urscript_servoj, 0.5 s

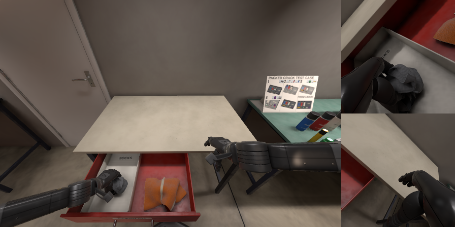R joints 103 62 -116 143 -141 68 -94, 367 -189 248, 6 1 -100, 99 13 6, 96, tips 15 -13 123, 21 106 124, 4 107 125, -12 107 121, -28 105 102. L joints 36 73 -84 117 9 -36 70, 337 289 28, -1 0 -100, -96 26 0, 19, tips 15 -29 124, 21 -62 125, 4 -63 125, -13 -58 122, -28 -59 110. Torso joints 304. Base. Camera 93 -1 712, 78 -1 -63, -2 -100 0
servoj([1.8003, 1.0889, -2.0284, 2.4898, -2.4684, 1.1902, -1.6415]) # right
rq_move(0) # right
set_thumb([0.015, -0.013, 0.123]) # right
set_index([0.021, 0.106, 0.124]) # right
set_middle([0.004, 0.107, 0.125]) # right
set_ring([-0.012, 0.107, 0.121]) # right
set_little([-0.028, 0.105, 0.102]) # right
servoj([0.6368, 1.2658, -1.4637, 2.0452, 0.1522, -0.6224, 1.2152]) # left
rq_move(205) # left
set_thumb([0.015, -0.029, 0.124]) # left
set_index([0.021, -0.062, 0.125]) # left
set_middle([0.004, -0.063, 0.125]) # left
set_ring([-0.013, -0.058, 0.122]) # left
set_little([-0.028, -0.059, 0.110]) # left
set_torso([0.304])
set_base([0.000, 0.000, 0.0000])

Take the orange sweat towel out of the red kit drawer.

set_thumb([0.015, -0.012, 0.123]) # right
set_ring([-0.013, 0.107, 0.121]) # right
rq_move(80) # left
set_thumb([0.015, -0.007, 0.124]) # left
set_index([0.021, -0.087, 0.125]) # left
set_middle([0.004, -0.088, 0.125]) # left
set_ring([-0.013, -0.088, 0.122]) # left
set_little([-0.027, -0.090, 0.109]) # left
set_base([0.000, 0.000, 0.0005])
